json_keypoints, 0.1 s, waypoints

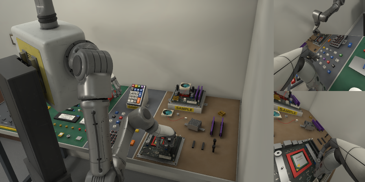R 351 -280 36, 1 -2 -100, 84 -55 2, 6, tips 17 34 122, 21 64 124, 7 49 68, -11 46 60. L 377 192 133, 0 0 -100, -14 99 -1, 104, tips 9 10 133, 25 -112 135, 7 -113 135, -11 -113 131. Base. Camera -307 -903 880, 54 67 -51, 75 -66 -7
{"right": {"points": [349.6, -277.6, 155.9, 340.3, -273.2, 35.6, 362.0, -287.4, 36.2], "thumb": [17.0, 34.1, 122.0], "index": [21.5, 64.1, 123.6], "middle": [7.3, 48.5, 67.7], "ring": [-10.7, 46.3, 59.9]}, "left": {"points": [376.6, 192.5, 253.3, 368.4, 253.2, 133.0, 385.6, 130.7, 133.6], "thumb": [8.8, 9.9, 133.1], "index": [24.9, -112.5, 134.8], "middle": [6.5, -112.6, 135.3], "ring": [-11.3, -113.2, 131.3]}, "base": [0.0, 0.0, 0.000]}

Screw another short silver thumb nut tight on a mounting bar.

{"right": {"points": [349.5, -279.6, 156.2, 337.7, -281.9, 35.9, 367.6, -277.0, 36.7], "thumb": [16.7, 32.1, 123.0], "index": [18.2, 70.1, 123.7], "middle": [7.3, 46.1, 76.9], "ring": [-10.7, 44.6, 66.9]}, "left": {"points": [377.7, 192.8, 253.0, 369.4, 253.5, 132.7, 386.7, 131.0, 133.3]}, "base": [-0.1, 0.0, -0.001]}
